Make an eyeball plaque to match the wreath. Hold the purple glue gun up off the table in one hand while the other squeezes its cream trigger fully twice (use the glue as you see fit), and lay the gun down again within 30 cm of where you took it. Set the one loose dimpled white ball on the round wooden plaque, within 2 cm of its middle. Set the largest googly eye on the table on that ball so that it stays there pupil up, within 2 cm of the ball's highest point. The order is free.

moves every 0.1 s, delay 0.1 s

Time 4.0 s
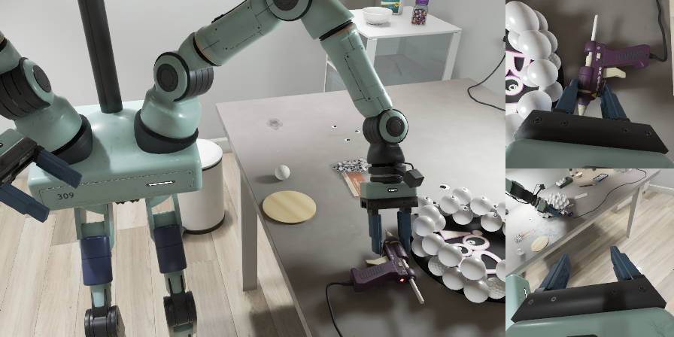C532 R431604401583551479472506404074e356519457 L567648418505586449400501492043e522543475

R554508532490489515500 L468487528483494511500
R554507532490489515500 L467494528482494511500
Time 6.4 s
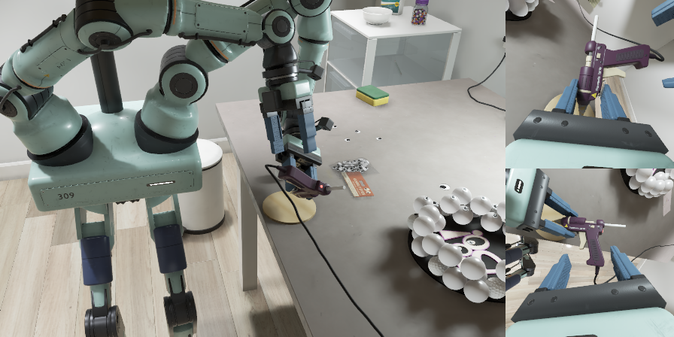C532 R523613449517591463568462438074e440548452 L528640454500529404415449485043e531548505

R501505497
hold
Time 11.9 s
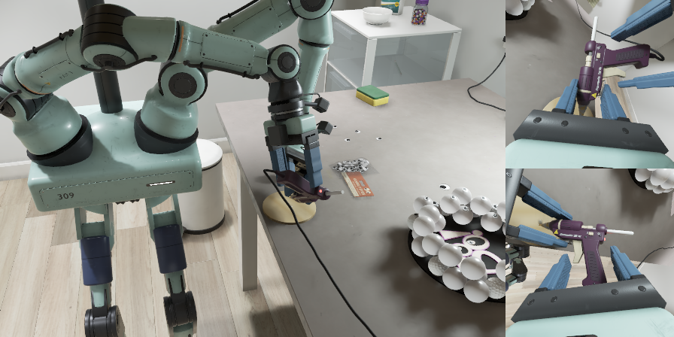C532 R525626440518591463568461438074e443556448 L528640451499529404415450486043e532549504

R500500500500500500460
R500501501500500500490
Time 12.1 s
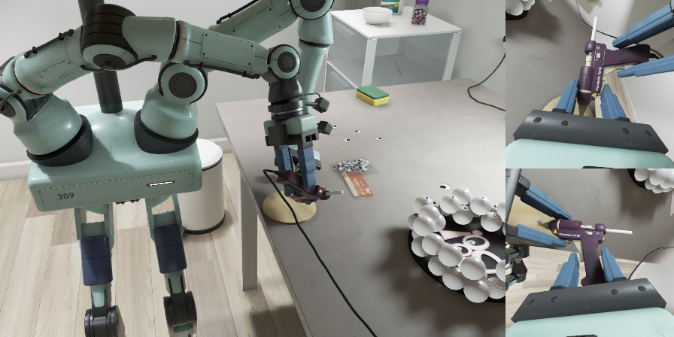C532 R525625440518591463568461438040e443556448 L528641451500528404414451486043e532549504

R500502501500500500490
R500502501500500500490
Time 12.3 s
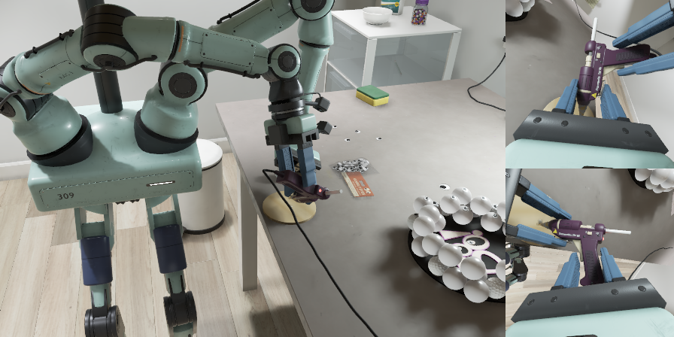C532 R525625440518591463568462438040e443556448 L528641451500528404414451486043e533549504

R500502501500499500490
hold
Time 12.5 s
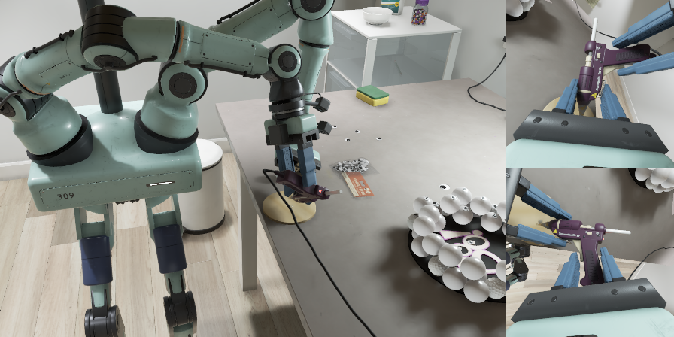C532 R525625440517592464568462437040e443556448 L528641451500528404414451486043e533549504

hold
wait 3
R499502501499500499534
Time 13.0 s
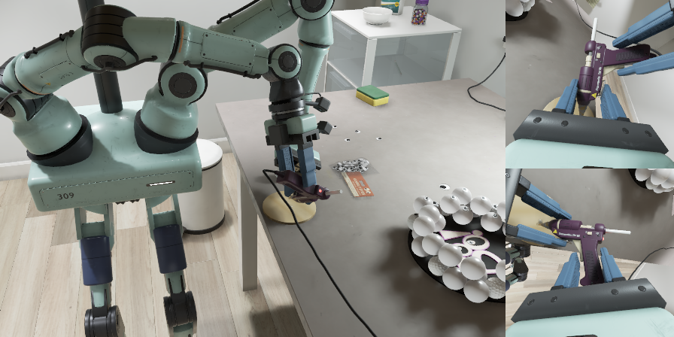C532 R525625440517592464568462438040e443556448 L528641451500528404414451486043e532549504

hold
R500500499499500499500
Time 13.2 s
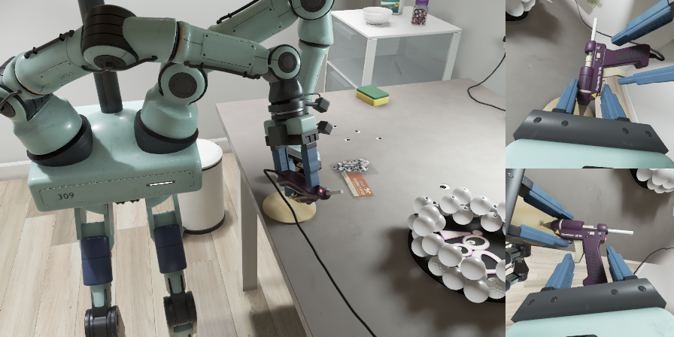C532 R525626440517591463568462438073e443556448 L528640451500528404415450485043e532549504

hold
R499493502
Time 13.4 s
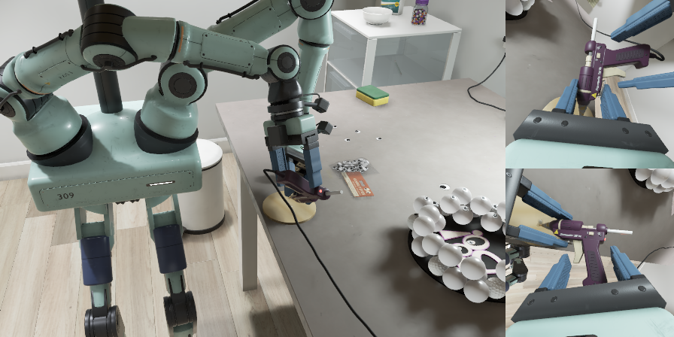C532 R525626440518591463568461438074e443556448 L528640451499529404415450486043e532549504

R497483507
R495473515502499500500
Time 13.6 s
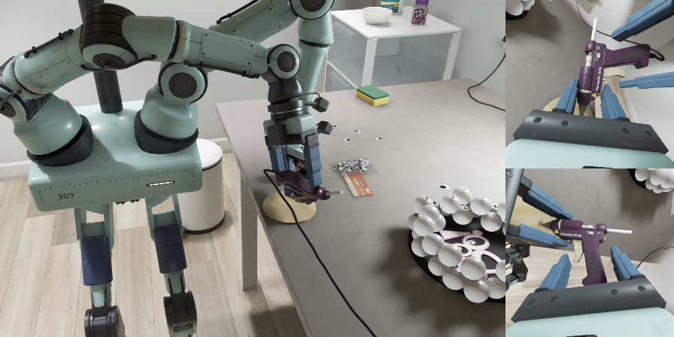C532 R525625441518591463568461438074e443555448 L528640451499529404415450486043e532549504

R492469523505498498500
R492478527510497497500 L506498498
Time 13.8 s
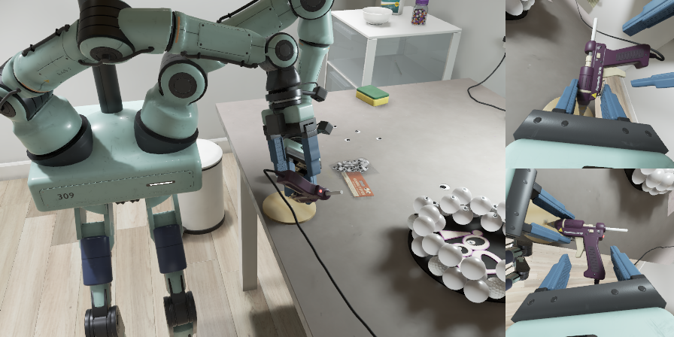C532 R524620444518592464569462438074e442553449 L528640451499529404415450486043e532549504

R494495528515495495500 L517495495
R496512528518494495500 L527492491
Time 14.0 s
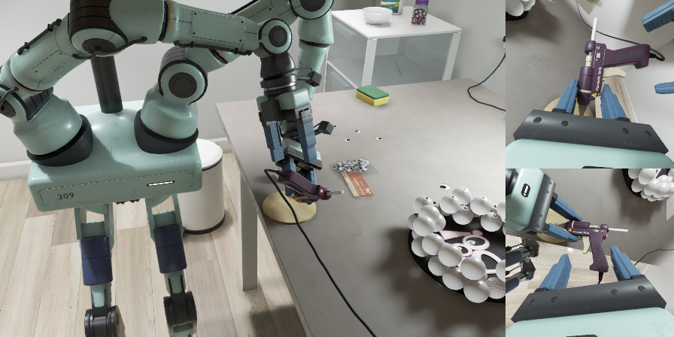C532 R523616449521593471569464437074e439549448 L529640450499529404415450486043e532549503

R497519528519494494500 L533490489
R497520528519494494500 L536490488
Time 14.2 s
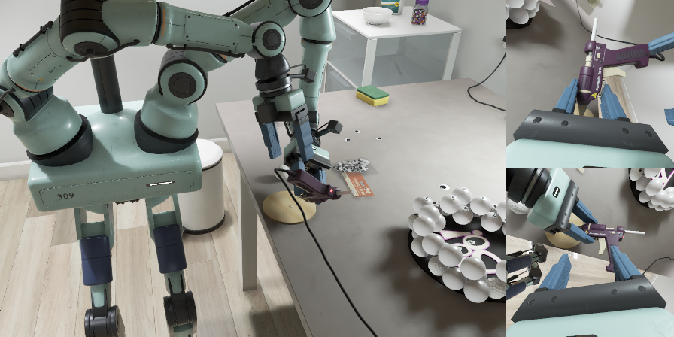C532 R522618454525595482570469436074e437549445 L534639449499529404415450486043e531547503

R497520528520494493500 L537490489
R496520528520493493500 L535490490
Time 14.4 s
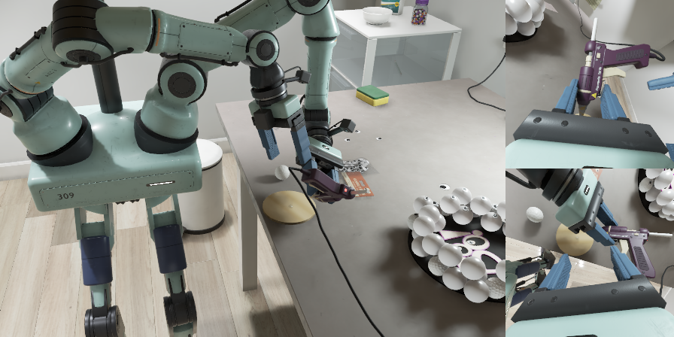C532 R521622459530595495572474435074e435550441 L541637446499529404415450486043e530546501

R496519528520493493500 L533490490
R496518528519493494500 L526492492
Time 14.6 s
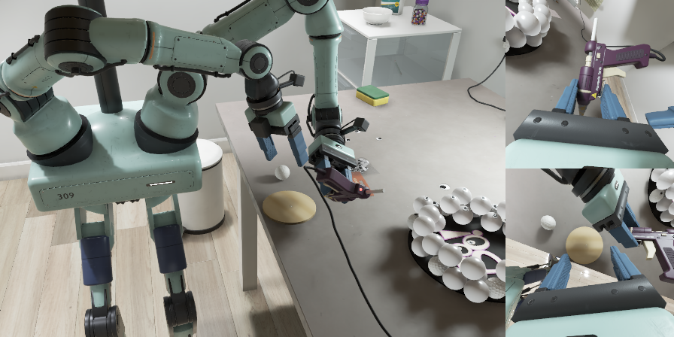C532 R521626464534594508573479435074e433553436 L547635445499529404415450486043e530546501

R496518528519494494500e494522478
R496518527520494494500e494526478
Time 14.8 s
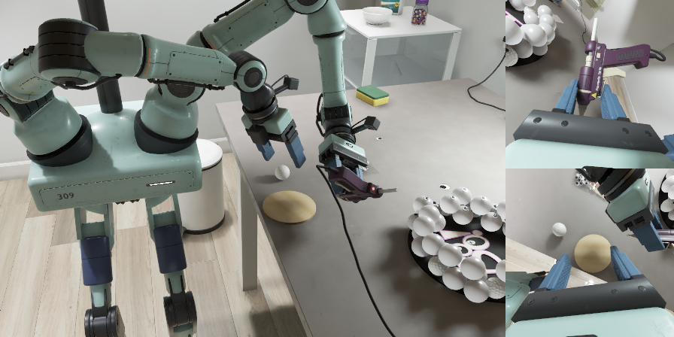C532 R520629469537591520575484436074e431556431 L552634443499529404415450486043e530545500

R496518528520494494500e494531477
R496518527520494493500 L500500500
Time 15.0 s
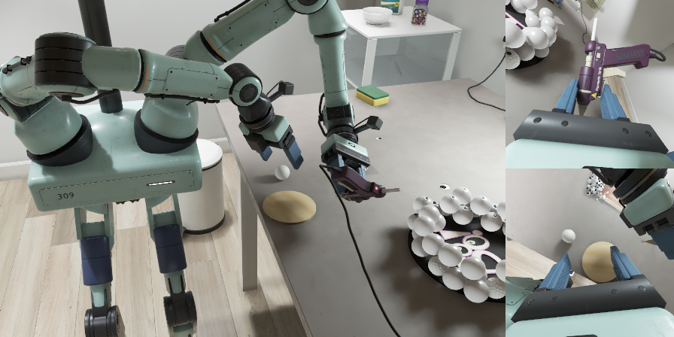C532 R519632474539586533577489437074e430560428 L552634443499529404415450486043e530545500

R496517528519493493500
R496516526519494494500
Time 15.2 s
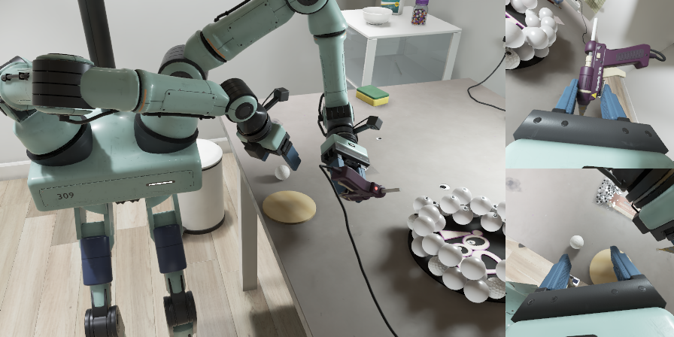C532 R519635479541580544579493439074e429567424 L552634443499529404415450486043e530545500

R496515525518494494500
R497511518514496495500
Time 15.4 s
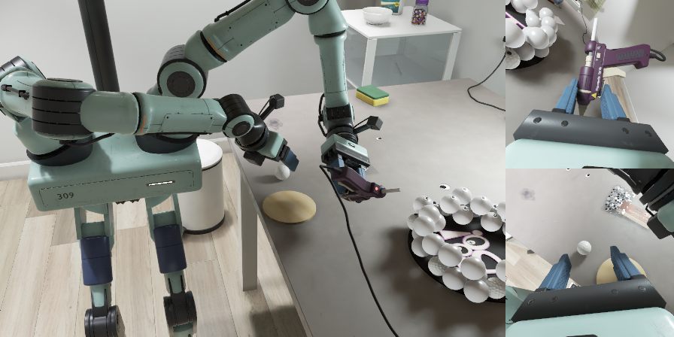C532 R518638484542572555581497442074e429575420 L552634443499529404415450486043e530545500

R498506510
R499501503503499499500
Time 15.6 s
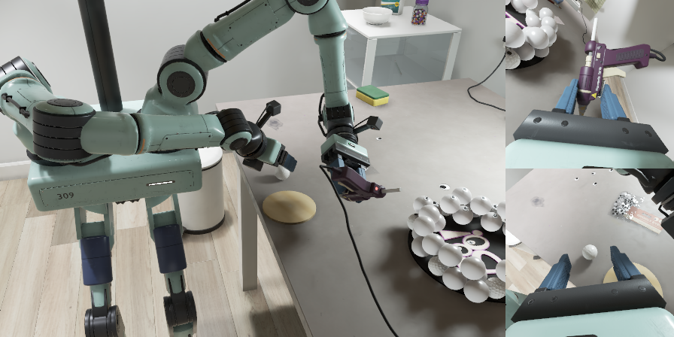C532 R517640487543566562583499444074e428583418 L552634443499529404415450486043e530546500

hold
R500500500
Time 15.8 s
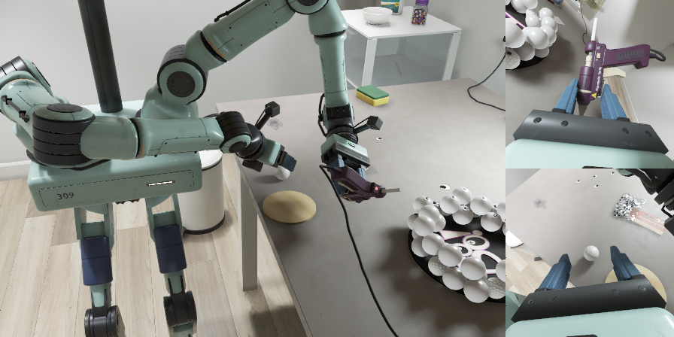C532 R517640488543565563583500444074e427585417 L552634443499529404415450486043e530545500

hold
R501506503500500500490
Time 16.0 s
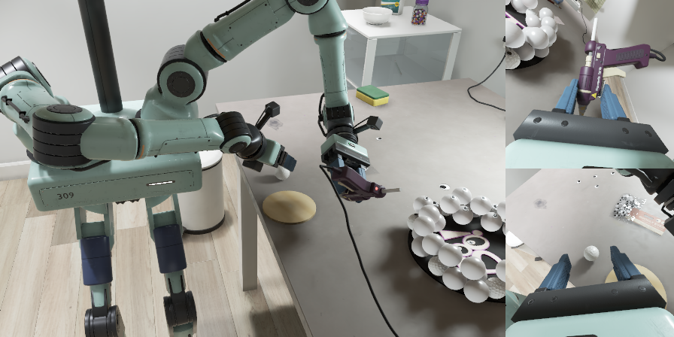C532 R517640488542565563583500444074e427586417 L552634443499529404415450486043e530545500

R504517507
R507525512
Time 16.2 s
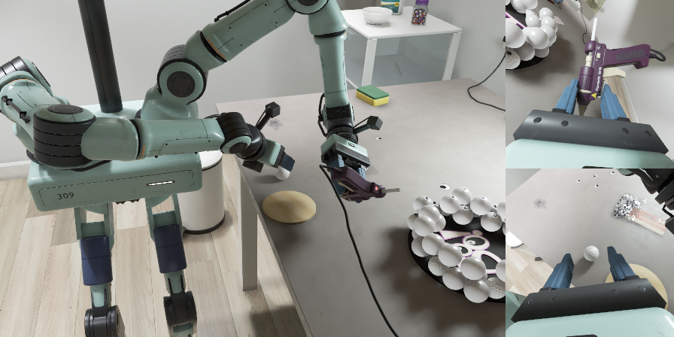C532 R517641488542565563583500444064e427586417 L552634443499529404415450486043e530545500

R509528514
R508525514
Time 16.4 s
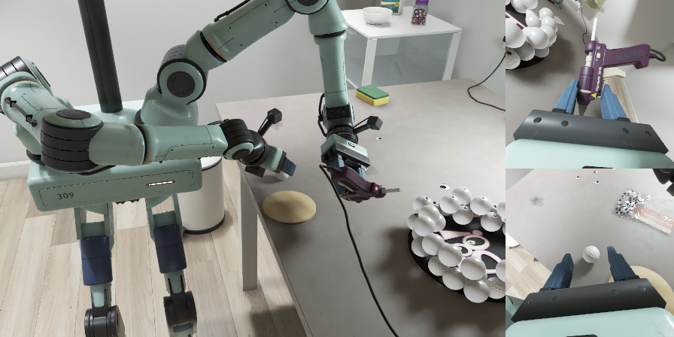C532 R519646490542565563583500444064e429588418 L552634443499529404415450486043e530545500

R507520510
R505512507
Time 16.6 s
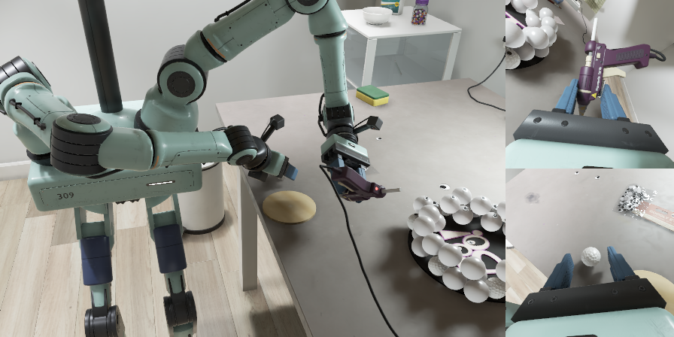C532 R520651493542565563583500444064e432591420 L552634443499529404415450486043e530545500

hold
hold
